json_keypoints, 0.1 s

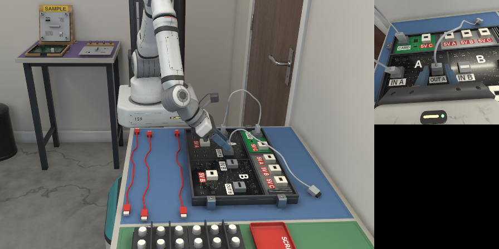R 554 236 879, 4 72 -70, 100 -6 -1, 39. Base. Camera 1584 -25 1460, -89 12 -44, 12 99 2
{"arm": {"points": [549.9, 149.7, 963.0, 525.0, 237.4, 879.5, 583.8, 234.0, 879.2]}, "base": [0.0, 0.0, 0.000]}

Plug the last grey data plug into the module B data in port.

{"arm": {"points": [550.4, 130.4, 992.5, 523.6, 218.0, 909.0, 586.2, 214.9, 909.1]}, "base": [-0.1, 0.0, 0.000]}
